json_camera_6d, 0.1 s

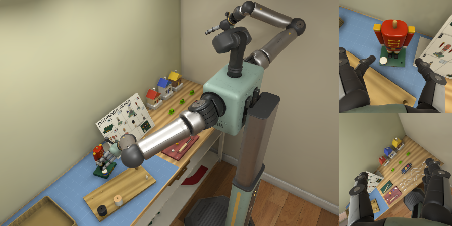R 310 -505 1746, -41 31 86, 91 10 40, 126, tips 0 -75 145, 23 74 147, 0 74 147, -23 74 147. L -365 247 1612, -63 41 66, 34 -61 71, 93, tips 0 56 145, 23 -102 129, 0 -54 147, -23 -101 131. Base. Camera 1366, -4 -77 -64
{"right": {"position": [0.310, -0.505, 1.746], "rotation": [-0.036, -0.947, 0.319, 0.913, 0.099, 0.396], "gripper": 0.126, "thumb": [0.000, -0.075, 0.145], "index": [0.023, 0.074, 0.147], "middle": [0.000, 0.074, 0.147], "ring": [-0.023, 0.074, 0.147]}, "left": {"position": [-0.365, 0.247, 1.612], "rotation": [-0.696, -0.673, -0.250, 0.339, -0.615, 0.712], "gripper": 0.093, "thumb": [0.000, 0.056, 0.145], "index": [0.023, -0.102, 0.129], "middle": [0.000, -0.054, 0.147], "ring": [-0.023, -0.101, 0.131]}, "base": [0.000, 0.000, 0.000]}

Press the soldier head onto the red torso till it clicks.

{"right": {"position": [0.310, -0.505, 1.746], "rotation": [-0.036, -0.947, 0.319, 0.913, 0.099, 0.397], "gripper": 0.126, "thumb": [0.000, -0.075, 0.145], "index": [0.023, 0.074, 0.147], "middle": [0.000, 0.074, 0.147], "ring": [-0.023, 0.074, 0.147]}, "left": {"position": [-0.359, 0.259, 1.601], "rotation": [-0.756, -0.608, -0.240, 0.295, -0.645, 0.705], "gripper": 0.083, "thumb": [0.000, 0.050, 0.145], "index": [0.023, -0.102, 0.129], "middle": [0.000, -0.048, 0.147], "ring": [-0.023, -0.103, 0.129]}, "base": [0.000, 0.000, 0.000]}
